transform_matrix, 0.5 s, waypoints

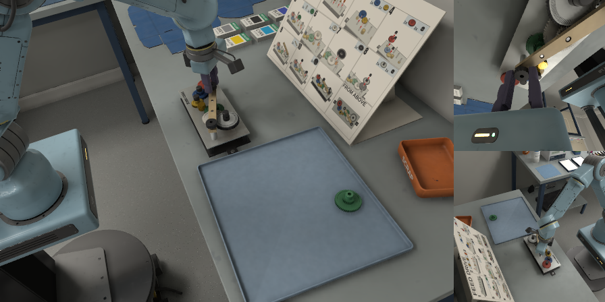R 547 -1 88, 0 0 -100, -72 -69 0, 23. Base. Camera 396 -674 589, 16 67 -73, 92 -36 -12
matrix: 0.695 -0.719 0.003 0.547 -0.719 -0.695 -0.001 -0.001 0.002 -0.002 -1.000 0.088; gripper: 0.023
base: 0.000 0.000 0.000

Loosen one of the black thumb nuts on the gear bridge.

matrix: 0.970 -0.244 0.014 0.554 -0.244 -0.970 0.002 -0.005 0.013 -0.005 -1.000 0.089; gripper: 0.014
